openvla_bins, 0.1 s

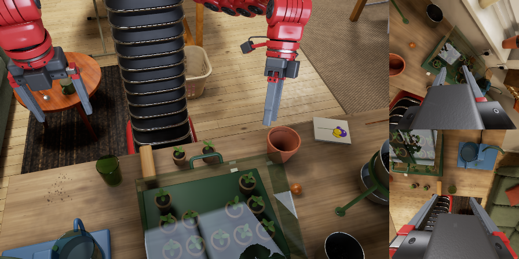R -258 -36 585, 0 60 80, -98 17 -13, 80. L 176 -27 687, -8 95 32, -49 24 -84, 40. Camera 904, 0 -60 -80

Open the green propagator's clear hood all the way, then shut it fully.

128 128 128 128 128 128 255 102 130 131 106 101 118 127
